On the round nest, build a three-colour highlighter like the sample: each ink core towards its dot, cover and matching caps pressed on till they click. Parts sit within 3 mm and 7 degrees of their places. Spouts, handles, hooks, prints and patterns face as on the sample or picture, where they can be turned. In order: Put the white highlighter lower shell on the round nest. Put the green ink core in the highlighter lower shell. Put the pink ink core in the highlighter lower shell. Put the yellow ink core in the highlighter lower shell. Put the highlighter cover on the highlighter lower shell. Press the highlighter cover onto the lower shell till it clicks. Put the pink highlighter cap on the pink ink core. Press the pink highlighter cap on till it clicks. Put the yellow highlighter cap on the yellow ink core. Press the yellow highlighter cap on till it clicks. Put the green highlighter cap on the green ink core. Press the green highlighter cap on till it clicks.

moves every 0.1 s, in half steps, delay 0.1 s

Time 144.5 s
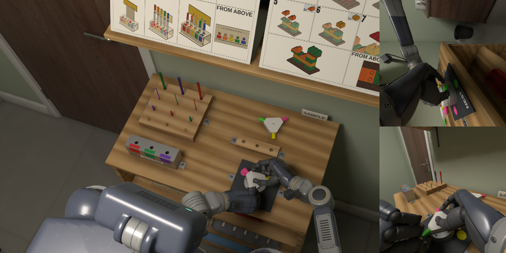C559 R502847405422562511489469594010t518529624i515565626m507543574r490540566l478539560e551818299 L497852390527569567407500538012t515471624i515435625m507455571r490459563l478459557e392834338

Ll500500501
Lm499501501r500500502
Lr500501502l501501502
Rt478475498 L496500491m500501501
L491500482m500500501l501501501
L491500478m500500501
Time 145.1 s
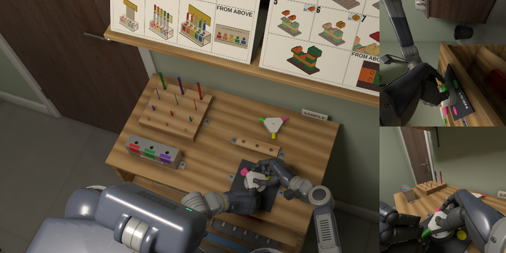C559 R502847405422562511489469594010t518529624i515565626m507543574r490540566l478539560e551818299 L496852388527569567407500538011t515472624i515435625m506456573r491460566l479460559e391834338

L490500480e478494504
L480500492
L474502506
L479502512
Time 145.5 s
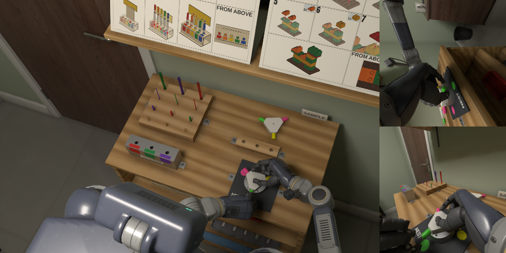C559 R502847405422562511489469594010t518529623i515565626m507543574r490540566l478539560e551818299 L493852386527569567407500538011t515472624i515435625m506456574r491460566l479461559e386833338

L490502512
Rt477476499 L498500510
L503500510
L503500512
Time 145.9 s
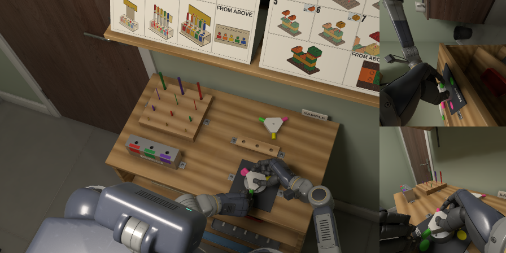C559 R502847405422562511489469594010t517529623i515565626m507543574r490540566l478539560e551818299 L491852388527569567407500538011t515472624i515435625m506456574r491460566l479461559e385832337

R499524498 L506502517
R500524500t478476499 L507502523
R501526502 L505504529i498497501
R502526504 L505506533
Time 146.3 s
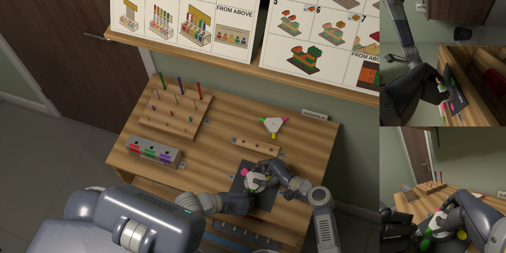C559 R502847405422562511489469594009t517530623i515565626m507543574r490540566l478539560e551818300 L492852388528570566408500539009t515472624i517438624m506456574r491460566l479461559e387833338

R502526504 L505506538i497495502
R503526505t479476500 L505506542i496493502
Rt479477500 L506508544i496492502
Li495490502
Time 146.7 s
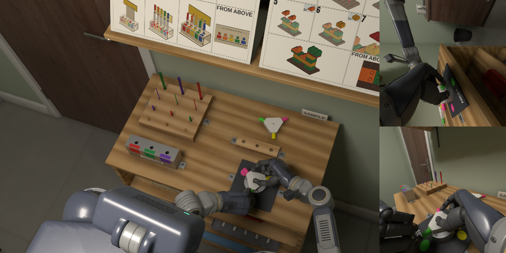C559 R502847405422562511489469594009t517530624i515565626m507543574r490540566l478539560e551818300 L492852389529571564409501541008t515472624i517441624m506456574r491460566l479461559e388833338

Li495488503
Li495487503
Rt479476499 Li494485503
Li494484503
Rt480476499 Li494483503
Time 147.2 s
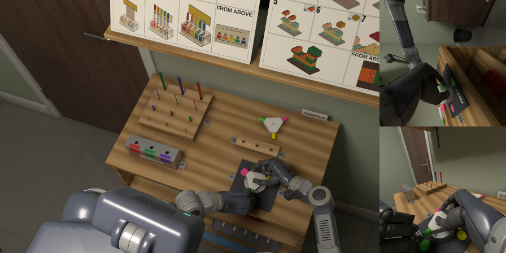C559 R502847405422562511489469594009t517530624i515565626m507543574r490540566l478539560e551818301 L492852389529571564409500541008t515472624i516441623m506456574r491460566l479461559e388833338

Li493481504
Li493480504
L507500541t500502500i492477503
R499528503 L503500530i492475502
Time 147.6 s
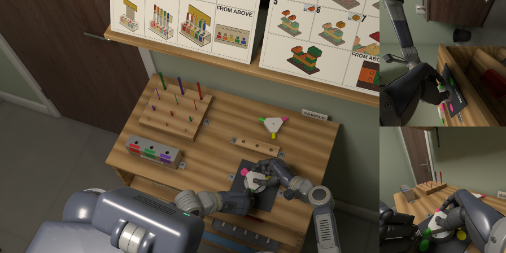C559 R502847405422562511489469594010t517529624i515565626m507543574r490540566l478539560e551818301 L492853389529571564409500541008t515472624i516441624m506456574r491460566l479461559e388833338

R500526500 L501498515i492474502
R498524496 L501496502i492475501
R496524495 L502496490
L511500486i496492499
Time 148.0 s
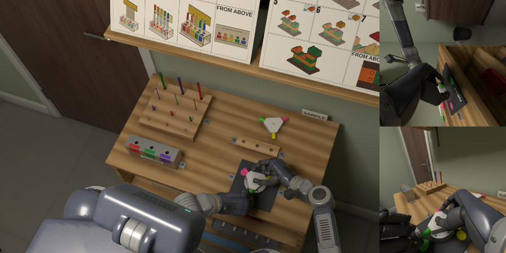C559 R502847406422562511489469594010t518529624i515565626m507543574r490540566l478539560e551818300 L491852388528569566408500538021t515473624i513419627m506456574r491460566l479461559e386833338

L519500484i501513499
L520500495i503518499
L517500507i502515499
L514500520
